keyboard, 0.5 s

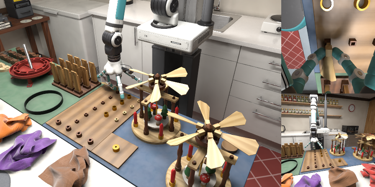R -130 618 957, 0 100 0, -100 0 0, 153, tips 0 -118 127, 112 -36 129, 8 10 148, -72 99 125, -10 -4 147. Base. Camera 1509, -1 57 82, 100 2 0

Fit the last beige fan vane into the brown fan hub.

> d33 r85 s40 i2 e13 x16
